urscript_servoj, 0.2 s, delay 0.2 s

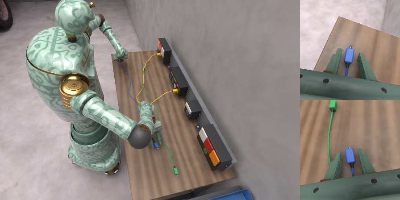R joints 87 46 -118 114 92 -128 23, 417 -360 18, 15 -69 -70, -97 -22 1, 36. L joints 79 71 -114 123 89 -128 27, 305 473 18, -9 70 -71, 99 12 0, 36. Torso joints 299. Base. Camera 239 -744 886, 19 62 -76, 97 -23 6
servoj([1.5183, 0.8058, -2.0657, 1.9905, 1.6100, -2.2413, 0.3933]) # right
rq_move(171) # right
servoj([1.3785, 1.2449, -1.9854, 2.1499, 1.5505, -2.2359, 0.4781]) # left
rq_move(171) # left
set_torso([0.299])
set_base([0.000, 0.000, 0.0000])

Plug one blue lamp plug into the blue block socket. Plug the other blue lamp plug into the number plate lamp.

servoj([1.4989, 0.8115, -2.0412, 1.9887, 1.6116, -2.2606, 0.3940]) # right
rq_move(254) # right
servoj([1.3764, 1.2443, -1.9866, 2.1483, 1.5485, -2.2339, 0.4778]) # left
rq_move(254) # left
set_base([0.000, 0.000, -0.0001])
